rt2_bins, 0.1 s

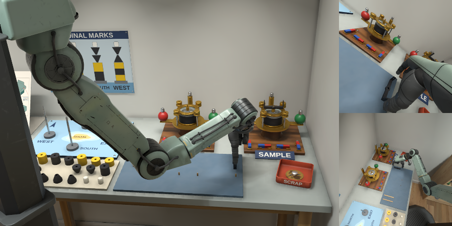R 674 -141 67, -1 0 -100, 85 53 0, 63, tips 20 0 149, 20 112 150, 8 53 89, -13 48 80. Base. Camera -397 -781 878, 66 59 -46, 64 -76 -6

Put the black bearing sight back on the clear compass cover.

0 128 129 122 128 128 128 116 128 128 128 128 128 128 128 128 128 128 128 128 128 128 128
